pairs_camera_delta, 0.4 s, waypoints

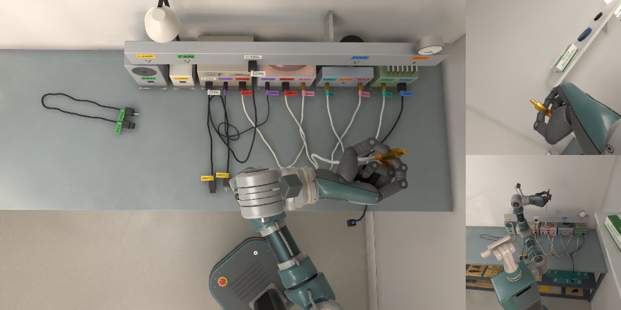R 253 -9 567, 69 -72 10, 72 68 -9, 1, tips 22 36 106, 18 60 107, 6 45 63, -10 43 56, -22 42 51. Base. Camera 2125, 0 -13 -99

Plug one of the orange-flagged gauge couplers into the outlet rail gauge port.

position x=-3 y=+0 z=+0 rotation rx=-0.1 ry=+0.0 rz=+0.0 grip=-1 thumb thumb_x=+1 thumb_y=+15 thumb_z=-8 index index_x=+3 index_y=-15 index_z=-10 middle middle_x=+0 middle_y=+0 middle_z=+0 ring ring_x=+0 ring_y=-1 ring_z=+0 little little_x=+1 little_y=+0 little_z=+0 | base forward=-8 left=-9 turn_left=-0.2
